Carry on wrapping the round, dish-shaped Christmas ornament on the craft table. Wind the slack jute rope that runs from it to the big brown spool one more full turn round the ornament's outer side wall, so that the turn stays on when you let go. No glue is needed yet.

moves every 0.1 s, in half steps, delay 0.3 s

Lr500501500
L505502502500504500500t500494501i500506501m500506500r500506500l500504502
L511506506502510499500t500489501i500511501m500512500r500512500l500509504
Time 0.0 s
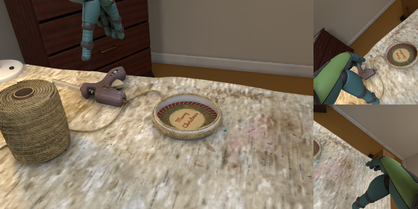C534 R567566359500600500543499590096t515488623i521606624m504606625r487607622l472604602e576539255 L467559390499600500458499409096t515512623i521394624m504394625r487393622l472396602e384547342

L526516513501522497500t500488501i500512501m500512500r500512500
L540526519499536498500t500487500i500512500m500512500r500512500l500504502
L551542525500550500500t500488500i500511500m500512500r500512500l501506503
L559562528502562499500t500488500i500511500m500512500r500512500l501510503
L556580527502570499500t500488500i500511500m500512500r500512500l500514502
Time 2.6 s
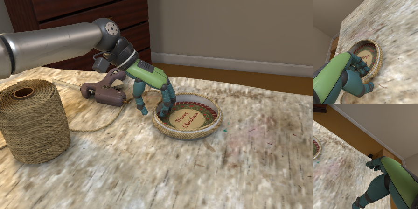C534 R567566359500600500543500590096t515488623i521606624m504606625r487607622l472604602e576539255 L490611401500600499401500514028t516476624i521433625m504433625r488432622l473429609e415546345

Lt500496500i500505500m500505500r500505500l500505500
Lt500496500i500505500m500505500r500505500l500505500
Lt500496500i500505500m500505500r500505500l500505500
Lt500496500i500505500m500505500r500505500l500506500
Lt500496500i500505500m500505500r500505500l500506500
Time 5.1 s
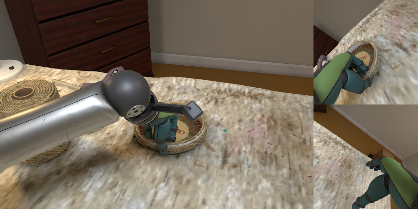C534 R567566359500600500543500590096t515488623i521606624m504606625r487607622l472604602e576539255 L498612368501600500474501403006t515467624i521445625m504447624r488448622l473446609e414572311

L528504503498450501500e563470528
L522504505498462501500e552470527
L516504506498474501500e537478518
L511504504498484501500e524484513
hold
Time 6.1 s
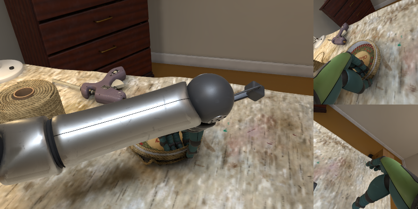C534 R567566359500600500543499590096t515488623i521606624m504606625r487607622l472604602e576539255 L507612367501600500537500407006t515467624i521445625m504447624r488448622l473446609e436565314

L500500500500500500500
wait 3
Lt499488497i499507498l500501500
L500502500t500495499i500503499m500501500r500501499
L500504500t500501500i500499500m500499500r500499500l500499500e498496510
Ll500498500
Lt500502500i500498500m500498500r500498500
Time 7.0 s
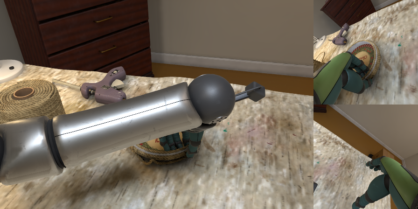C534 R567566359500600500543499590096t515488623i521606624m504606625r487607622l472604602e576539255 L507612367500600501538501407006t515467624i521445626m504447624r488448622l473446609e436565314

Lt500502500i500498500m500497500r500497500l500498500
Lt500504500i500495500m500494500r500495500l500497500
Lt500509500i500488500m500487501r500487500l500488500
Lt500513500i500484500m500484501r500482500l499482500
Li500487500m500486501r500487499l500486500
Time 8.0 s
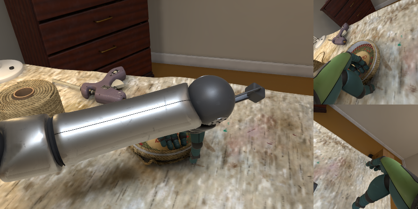C534 R567566359500600500543499590096t515488623i521606624m504606625r487607622l472604602e576539255 L507613367500600501538501407042t515483625i521425626m504426625r487426621l473424610e436564316

hold
Le496496511
L500496500
L498492501e495492518
L497484497498506501500e485492525
L494476496498512501500e478496523
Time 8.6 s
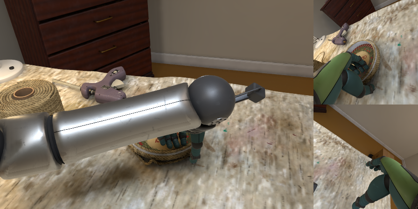C534 R567566359500600500543500590096t515488623i521606624m504606625r487607622l472604602e576539255 L507612367500600501537501407042t515482625i521424626m504425625r487424622l473421610e435564317

L497474497500514500500
L500476500500518500500
L502480505500532500500
L506484508500550500500
L509492511500568500500
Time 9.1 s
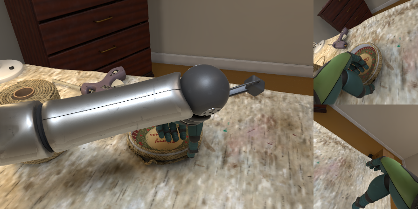C534 R567566359500600500543499590096t515488623i521606624m504606625r487607622l472604602e576539255 L507607367500600500527500404042t515482625i521424626m504425625r487424622l473421610e430563322

L510498513500584500500e432484544
L510500513500592500500e431480542
L511500515499596498500
L513498514499598498500
L511498515499598498500
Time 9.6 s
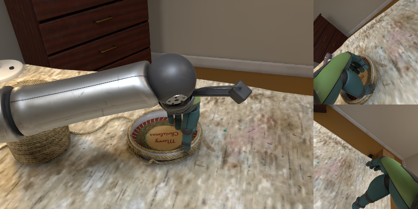C534 R567566359500600500543499590096t515488623i521606624m504606625r487607622l472604602e576539255 L509605369499600500462500408042t515482625i521424626m504425625r487424622l473421610e415560331

L511498515499592498500
L509500516499584498500
L509500516499578498500
L511498515499578498500
L512498512499576498500
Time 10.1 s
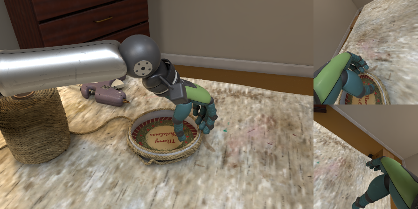C534 R567566359500600500543499590096t515488623i521606624m504606625r487607622l472604602e576539255 L512605373499600500405499470042t515482625i521424626m504425625r487424622l473421610e408548344

L510498513502570499500e561472509
L509500509502562499500e566474505
L507500506500546500500
L503500503500530500500
L501500502500514500500
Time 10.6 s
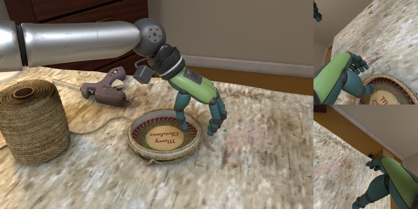C534 R567566359500600500543499590096t515488623i521606624m504606625r487607622l472604602e576539255 L515605376500600500406500535042t515482625i521424626m504425625r487424622l473421610e422540348

hold
hold
L497508497t500497500i500503500m500502500r500503500
L492518493t500494500i500506500m500505500r500505500l500503500
L493528494i500506500m500505500r500505500
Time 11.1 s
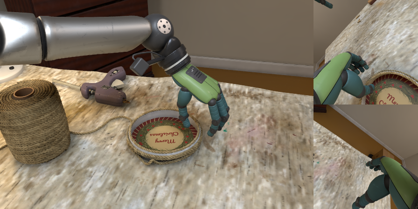C534 R567566359500600500543499590096t515488623i521606624m504606625r487607622l472604602e576539255 L515604376500600500412500548042t515482625i521424626m504425625r487424622l473421610e427538347

L495532498t499495500i500506500m500505500r500506500l500503500
L497526499t499495500i500506500m500505500r500506500l500503500
L499518498t500495500i500506500m500505500r500506500l500503500
Lt500495500i500506500m500505500r500506500l500504500
L500504500t500495500i500506500m500505500r500506500l500504500
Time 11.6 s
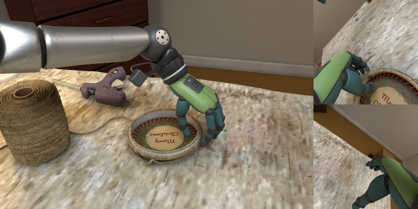C534 R567566359500600500543500590096t515488623i521606624m504606625r487607622l472604602e576539255 L514611375500600500412500547027t515475625i521433626m504431625r488432622l473425610e428541346

Lt500495500i500507500m500505500r500506500l500504500
Lt500495500i500507500m500505500r500506500l500505500
Lt500495500i500507500m500505500r500506500l500505500
Lt500495500i500508499m500505500r500506500l500506500
Lt500500499i500502499m500505500r500506500l500506500
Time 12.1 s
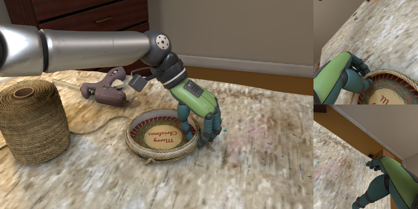C534 R567566359500600500543499590096t515488623i521606624m504606625r487607622l472604602e576539255 L514612375500600500412500547011t515467625i521442626m504439625r487441622l473431610e428541345

Lt500500499m500505500l500506500
Lm500505500l500506500
Lt500491498i499506498m500500499r500504499l500509500
L502500504500494500500t501485497i499509498m500500499l500509500
L504500509500486500500t502481494i499510497m500502498
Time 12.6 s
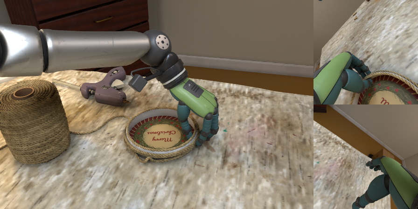C534 R567566359500600500543499590096t515488623i521606624m504606625r487607622l472604602e576539255 L514612375500600500412500547007t515468625i521445626m504446626r487449622l473441610e428541345

L507500519500472500500r501503499
L507502530500458500500t502484495
L506502541500442500500i499511496
L502502552500430500500t501484495e471500509
L495502555500422500500e468500508
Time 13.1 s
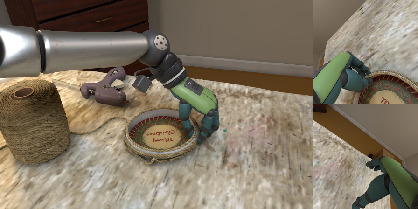C534 R567566359500600500543499590096t515488623i521606624m504606625r487607622l472604602e576539255 L515612379500600500404500529005t515465625i521445626m504445625r487450622l472450610e426542345

L487502559502418499500e471504504
L480502553500420500500
L472502550499418498500
L465504544499416498500
L456504542500412500500
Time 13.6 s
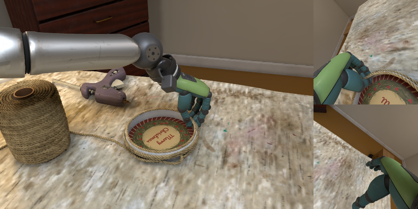C534 R567566359500600500543499590096t515488623i521606624m504606625r487607622l472604602e576539255 L513612394500600500409499459005t515465625i521445626m504446625r488450622l472450610e419542347

L447504538501408502500
L442504527499408503500
L439504515498406501500
L438504504500408500500e517514484
L436504494499406503500e524512485
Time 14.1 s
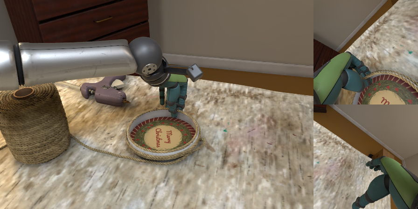C534 R567566359500600500543499590096t515488623i521606624m504606625r487607622l472604602e576539255 L501612404500600500468500405005t515465625i521445626m504446625r488450622l472450610e417548343

L442504483499408503500e531512481
L446504470498406501500e537510481
L450504459496406502500
L456504452496406502500
L465504443496406502500
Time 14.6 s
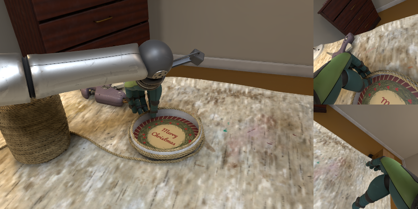C534 R567566359500600500543499590096t515488623i521606624m504606625r487607622l472604602e576539255 L485612402501600501550501413005t515465625i521445626m504446625r488451622l472450610e423552338

L477506440496410502500
L488506440496416500500
L496504447496432500500e536492488
L500504461496454502500e521488502
L505504472496466500500e507478519
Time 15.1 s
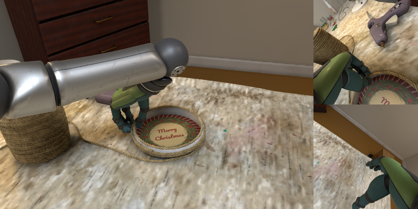C534 R567566359500600500543499590096t515488623i521606624m504606625r487607622l472604602e576539255 L477612389501600502598499480005t515465625i521445626m504446625r488451622l472450610e435553332

L504504476496472500500t500484495e495468533
L500504480496478500500e495474528
L500504485496484500500e500486513
hold
hold
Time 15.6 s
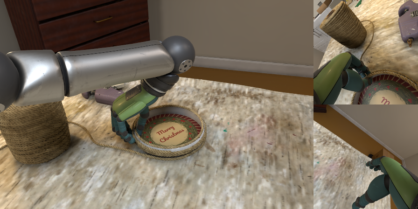C534 R567566359500600500543499590096t515488623i521606624m504606625r487607622l472604602e576539255 L477612382500600502599500512005t515465625i521445626m504446625r488451622l472450610e436548337

hold
L500500500500500500500
hold
hold
hold
Lt500485495i500510497
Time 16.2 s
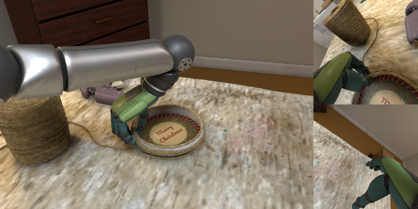C534 R567566359500600500543499590096t515488623i521606624m504606625r487607622l472604602e576539255 L477612382500600502599500516005t515466625i521445626m504446625r488451622l472450610e436547337

L501502497t500493498i500505499m500501500r500501499
L502504495497500499500t500501500i499500500m500499500r500499500
L502506495i499499500l500499500
Lt500501500i500497500m500498500r500498500l500498500
L501502497t500502500i500497500m500497500r500497500l500497500
Lt500503500i500497499m500496500r500496500l500496500
Lt500507500i500489500m500491500r500486500l500487500
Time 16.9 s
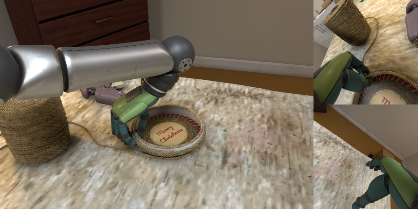C534 R567566359500600500543499590096t515488623i521606624m504606625r487607622l472604602e576539255 L477613381500600500599500516008t515467625i521443627m504445625r488450622l473449610e436547337

Lt500511499i500486499m500487500r500482500l500481500
Lt500513499i500485499m500487500r500481500l500483500
Lt500508499m500489500r500488500
Lt500504500r500493500l500492499
hold
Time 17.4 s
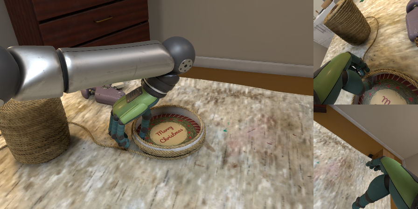C534 R567566359500600500543499590096t515488623i521606624m504606625r487607622l472604602e576539255 L477613381500600500599500516033t515478624i521429626m504431625r488431622l472430610e436547337

hold
hold
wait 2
L500496500e497492508
L500492500e493488514
L500486504500504500500e489484520
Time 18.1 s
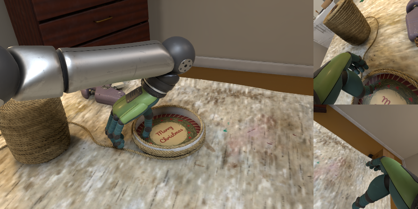C534 R567566359500600500543499590096t515488623i521606624m504606625r487607622l472604602e576539255 L477613381500600500599500516043t515482624i521424625m504424625r488424622l472422609e436547337

L499478507500510500500e483478525
L498474510498516501500e479478527
L497474512498518501500e481482522
L498478521500530500500e481482520
L500484533500548500500
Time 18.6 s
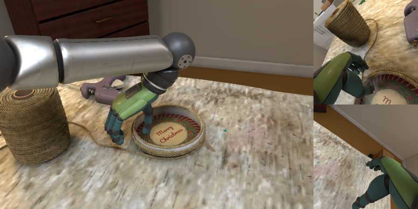C534 R567566359500600500543499590096t515488623i521606624m504606625r487607622l472604602e576539255 L477609382500600501599500511043t515482624i521424625m504424625r488424622l472422609e433543342

L505490548500566500500
L513496558500582500500
L523498560500594500500
L536500559502598499500e465474525
L547500551502600499500e469472523
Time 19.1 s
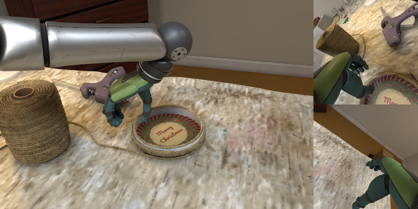C534 R567566359500600500543499590096t515488623i521606624m504606625r487607622l472604602e576539255 L478605391500600500594500467043t515482624i521424625m504424625r488424622l472422609e426538348

L557498542502600499500e473476519
L562498531502600499500e476482515
L568500519502602499500e481482511
L572498504501602497500e485484511
L572498494499602498500e493484508
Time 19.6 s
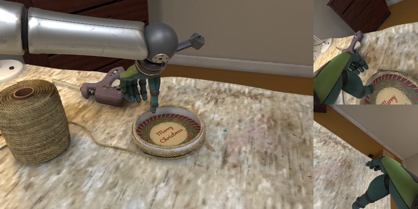C534 R567566359500600500543499590096t515488623i521606624m504606625r487607622l472604602e576539255 L489604405499600500530500405043t515482624i521424625m504424625r488424622l472422609e419531353

L565498483501594497500e499484507
L556498474501584497500e503484507
L547500468499578498500e510480507
L538498467501572497500e513482505
L532498464501568497500
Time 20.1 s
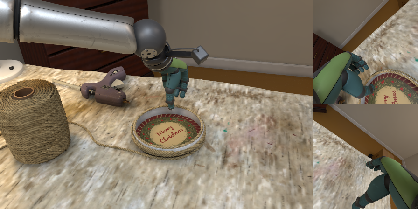C534 R567566359500600500543499590096t515488623i521606624m504606625r487607622l472604602e576539255 L507605404499600500443499418043t515482624i521424625m504424625r488424622l472422609e418527355

L526498462499564498500
L522500457499566498500
L516500453500570500500
L510500454500570500500
L504500456500566500500
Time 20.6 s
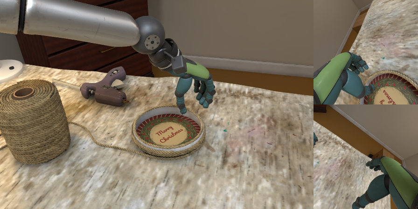C534 R567566359500600500543499590096t515488623i521606624m504606625r487607622l472604602e576539255 L516604394500600500405500470043t515482624i521424625m504424625r488424622l472422609e422526355

L499502459500558500500
L497500470500542500500
L497500484500524500500
L499500494500510500500
hold
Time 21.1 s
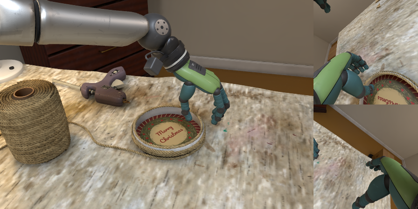C534 R567566359500600500543499590096t515488623i521606624m504606625r487607622l472604602e576539255 L518604382500600500404500528043t515482624i521424625m504424625r488424622l472422609e427531351

hold
hold
L502510505t500495500i500504500m500504500r500504500l500505500
L504518509t500494500i500505500m500505500r500505500l500506500
L503526507r500505500l500506500
